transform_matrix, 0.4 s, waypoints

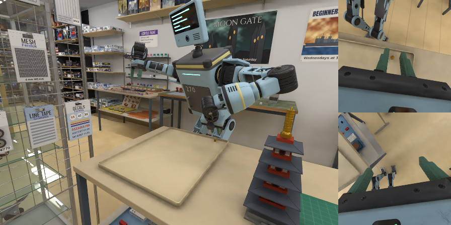R 438 -278 314, 17 0 -98, 0 -100 -1, 110. L 257 317 66, -60 -21 -77, -34 94 0, 26. Base. Camera 976 865 386, -58 -78 -25, -81 59 3
right matrix: 0.985 -0.004 0.174 0.438 -0.005 -1.000 0.004 -0.278 0.174 -0.005 -0.985 0.314; gripper: 0.110
left matrix: -0.723 -0.335 -0.604 0.257 -0.258 0.942 -0.213 0.317 0.640 0.002 -0.768 0.066; gripper: 0.026
base: 0.000 0.000 0.000

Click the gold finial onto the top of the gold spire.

right matrix: 0.985 -0.004 0.173 0.438 -0.005 -1.000 0.004 -0.278 0.173 -0.005 -0.985 0.314
left matrix: -0.717 -0.355 -0.600 0.256 -0.270 0.935 -0.230 0.316 0.643 -0.003 -0.766 0.060
